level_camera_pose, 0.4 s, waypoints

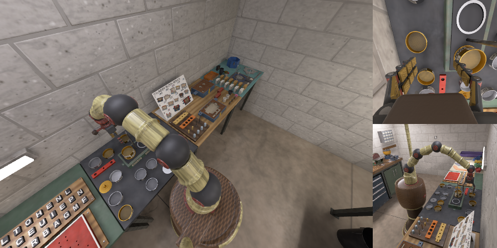R -512 812 494, 1 100 -1, 77 -1 -64, 96. Base. Camera 960, 1 79 62, 100 -1 0
R372703373501600499577499436096 B500500500

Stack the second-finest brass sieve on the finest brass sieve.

R367723392500600499577500436096
